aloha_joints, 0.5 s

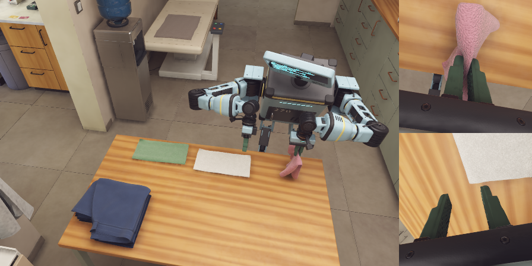R joints 123 58 -74 134 -102 95 -14, 461 -232 953, 42 1 -91, -91 4 -42, 40. L joints 129 18 -81 105 -82 99 -92, 442 27 948, 1 1 -100, 1 -100 -1, 8. Torso joints 331. Base. Camera 1504 -236 2033, -70 -16 -69, -22 98 0
[2.250, 0.315, -1.421, 1.831, -1.424, 1.727, -1.598, 0.07, 2.142, 1.011, -1.290, 2.332, -1.785, 1.656, -0.248, 0.37, 0.331, 0.000, 0.000, 0.000]

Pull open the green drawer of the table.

[2.286, 0.342, -1.382, 1.834, -1.376, 1.769, -1.601, 0.04, 2.142, 1.011, -1.290, 2.332, -1.785, 1.656, -0.248, 0.37, 0.331, 0.000, 0.000, 0.000]
